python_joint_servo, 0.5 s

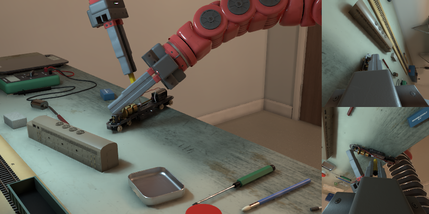R joints 60 30 -28 -6 18 -26 46, 584 -249 952, -14 32 -94, -82 -56 -7, 10. L joints -30 9 -9 15 -46 -13 110, 653 -186 899, 79 -22 -57, 44 -45 78, 0. Torso joints 829. Camera 991 447 1140, -54 -78 -32, -82 58 -3
right.servo_j([1.053, 0.521, -0.492, -0.097, 0.314, -0.451, 0.795])
right.gripper.move(0.010)
left.servo_j([-0.520, 0.155, -0.153, 0.261, -0.806, -0.224, 1.918])
left.gripper.move(0.000)
torso.move(0.829)

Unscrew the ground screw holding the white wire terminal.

right.servo_j([1.041, 0.518, -0.479, -0.092, 0.305, -0.456, 0.791])
right.gripper.move(0.001)
left.servo_j([-0.520, 0.156, -0.153, 0.259, -0.806, -0.224, 1.921])
